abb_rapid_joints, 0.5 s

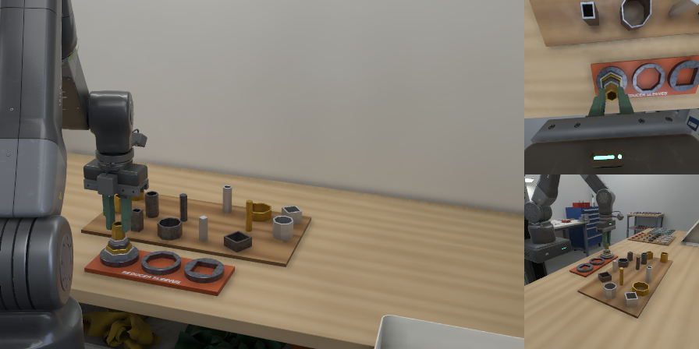R joints -20 39 99 0 42 20, 490 91 885, 0 0 -100, 1 -100 0, 21. Torso joints 461. Base. Camera -599 -496 1476, 90 25 -37, 28 -96 3
MoveAbsJ [-20.3,38.6,99.2,0.3,42.0,19.7], vmax, fine, tool0;
g_MoveTo 21.5;
Set_torso [461.4];
Set_base [0.0,0.0,0.0];

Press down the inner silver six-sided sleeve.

MoveAbsJ [-20.3,41.5,99.8,0.3,38.5,19.9], vmax, fine, tool0;
g_MoveTo 11.5;
